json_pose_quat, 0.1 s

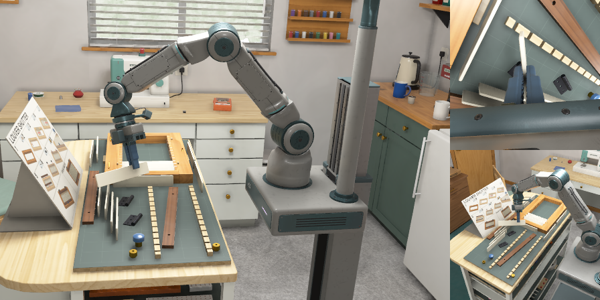R 564 22 110, -20 30 -93, -58 73 36, 4. Base. Camera 624 1550 708, -21 -92 -33, -98 20 6
{"arm": {"position": [0.564, 0.022, 0.110], "rotation": [0.048, 0.318, -0.930, -0.178], "gripper": 0.004}, "base": [0.000, 0.000, 0.000]}

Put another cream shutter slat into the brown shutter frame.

{"arm": {"position": [0.542, -0.038, 0.108], "rotation": [0.045, 0.246, -0.942, -0.222], "gripper": 0.000}}
